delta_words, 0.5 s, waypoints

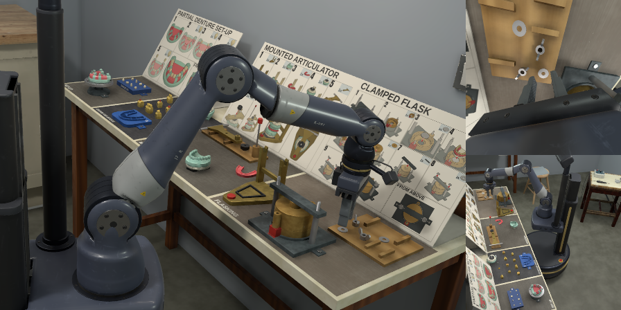R 328 647 1164, 0 100 0, -44 0 -90, 32. Base. Camera 690, 4 41 91, 99 -10 0

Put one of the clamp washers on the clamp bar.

R down 24 B500500500
